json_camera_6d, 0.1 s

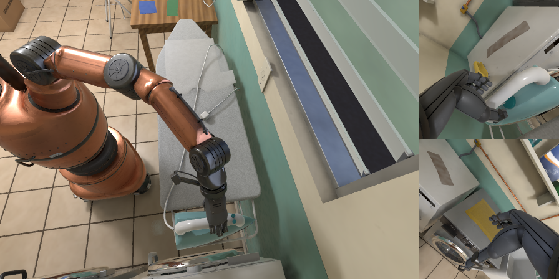R -536 146 345, -4 47 88, 15 88 -46, 81, tips 13 -10 103, 18 89 104, 3 90 105, -11 90 102. L 3 215 563, -7 45 89, -26 -87 41, 54, tips 13 -6 104, 18 -72 105, 3 -73 105, -11 -73 102. Camera 1628, 4 -47 -88
{"right": {"position": [-0.536, 0.146, 0.345], "rotation": [0.988, -0.110, 0.104, 0.146, 0.876, -0.459], "gripper": 0.081, "thumb": [0.013, -0.010, 0.103], "index": [0.018, 0.089, 0.104], "middle": [0.003, 0.090, 0.105], "ring": [-0.011, 0.090, 0.102]}, "left": {"position": [0.003, 0.215, 0.563], "rotation": [-0.963, 0.203, -0.178, -0.261, -0.872, 0.415], "gripper": 0.054, "thumb": [0.013, -0.006, 0.104], "index": [0.018, -0.072, 0.105], "middle": [0.003, -0.073, 0.105], "ring": [-0.011, -0.073, 0.102]}}

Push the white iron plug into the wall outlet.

{"right": {"position": [-0.536, 0.145, 0.345], "rotation": [0.988, -0.110, 0.105, 0.146, 0.876, -0.460], "gripper": 0.081, "thumb": [0.013, -0.010, 0.103], "index": [0.018, 0.089, 0.104], "middle": [0.003, 0.090, 0.105], "ring": [-0.011, 0.090, 0.102]}, "left": {"position": [-0.002, 0.172, 0.574], "rotation": [-0.953, 0.235, -0.190, -0.295, -0.861, 0.415], "gripper": 0.054, "thumb": [0.013, -0.005, 0.104], "index": [0.018, -0.072, 0.105], "middle": [0.003, -0.072, 0.104], "ring": [-0.011, -0.073, 0.102]}}
